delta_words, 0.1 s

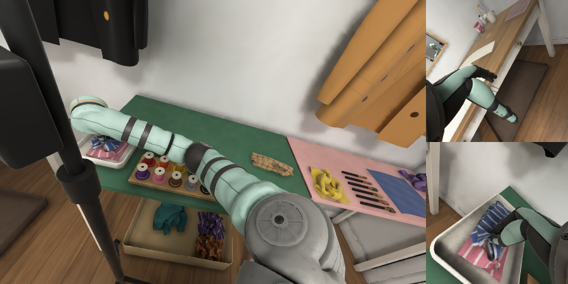R -265 455 442, -16 99 0, 1 0 100, 0, tips 12 30 105, 18 40 105, 5 40 105. L -540 330 31, 0 100 0, 89 0 -45, 81, tips 13 10 103, 18 -89 104, 3 -89 105. Base. Head -55 30. Camera 498, 17 63 76, 97 -26 0

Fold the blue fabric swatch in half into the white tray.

R down 2 tipright 1t504530485i497483491m499492495 L tipaway 0 B500500500
